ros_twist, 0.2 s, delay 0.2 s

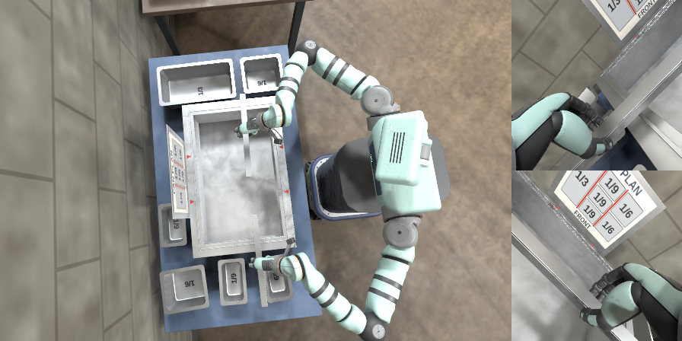R 589 -193 189, 15 -1 -99, 99 -3 15, 17, tips 13 23 104, 18 52 105, 3 53 105. L 588 276 189, 14 0 -99, -99 -1 -14, 17, tips 12 -23 105, 18 -53 105, 3 -53 105. Base. Camera 580 114 1349, -1 -14 -99, -99 11 0

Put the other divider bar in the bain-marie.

right_twist: {linear: {x: 0.009, y: 0.001, z: -0.006}, angular: {x: 0.00, y: 0.00, z: 0.00}}
right_gripper: {position: 0.002}
right_thumb: {thumb_x: 0.000, thumb_y: 0.000, thumb_z: 0.000}
right_index: {index_x: 0.000, index_y: 0.000, index_z: 0.000}
right_middle: {middle_x: 0.000, middle_y: 0.000, middle_z: 0.000}
left_twist: {linear: {x: 0.009, y: 0.001, z: -0.006}, angular: {x: 0.00, y: 0.00, z: 0.00}}
left_gripper: {position: 0.003}
left_thumb: {thumb_x: 0.000, thumb_y: 0.000, thumb_z: 0.000}
left_index: {index_x: 0.000, index_y: 0.000, index_z: 0.000}
left_middle: {middle_x: 0.000, middle_y: 0.000, middle_z: 0.000}
cmd_vel: {linear: {x: 0.000, y: 0.000}, angular: {z: 0.00}}
